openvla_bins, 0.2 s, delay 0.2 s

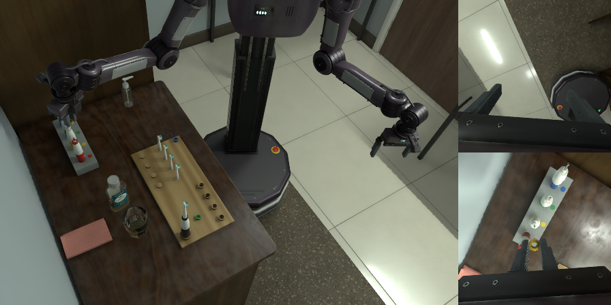R -524 -107 1343, -19 53 82, 42 -71 56, 18. L 579 4 1476, -7 59 81, -100 -1 -8, 110. Base. Camera 1256, 7 -59 -80

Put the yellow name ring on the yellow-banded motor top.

126 130 133 128 129 129 18 128 128 128 128 128 128 255 128 128 128
